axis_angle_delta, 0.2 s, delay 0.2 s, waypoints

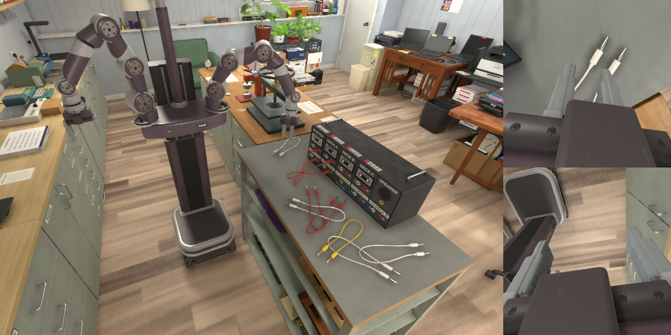R 149 -435 300, 0 0 -100, 0 -100 0, 94. L 258 514 127, 18 -17 -97, -70 -71 0, 30. Base. Camera 1335 -154 889, -73 31 -62, 39 92 0

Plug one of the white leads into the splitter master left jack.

right position: 0.1 0.0 0.0
left position: -1.8 -0.3 -5.0; rotation: -0.17 -0.12 -0.98 18.7
base: 0.0 0.0 0.0
